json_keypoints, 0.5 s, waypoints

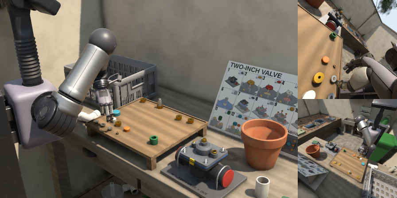R 318 18 119, -2 -3 -100, -30 -95 4, 30, tips 13 18 105, 20 61 105, 5 60 106, -8 34 55. Base. Camera -179 -1133 768, 47 78 -42, 85 -53 -4
{"arm": {"points": [320.2, 21.9, 238.6, 325.8, 41.4, 117.8, 310.8, -6.0, 119.7], "thumb": [12.5, 18.1, 104.7], "index": [19.8, 60.7, 105.4], "middle": [5.4, 60.2, 105.6], "ring": [-8.2, 33.9, 55.1]}, "base": [0.0, 0.0, 0.000]}

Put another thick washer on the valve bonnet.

{"arm": {"points": [320.6, 21.4, 191.8, 327.2, 40.8, 71.0, 312.1, -6.9, 72.9], "thumb": [12.4, 18.2, 104.7], "index": [19.8, 60.8, 105.4], "middle": [5.4, 60.2, 105.5], "ring": [-8.2, 33.8, 54.4]}, "base": [0.0, 0.2, 0.000]}
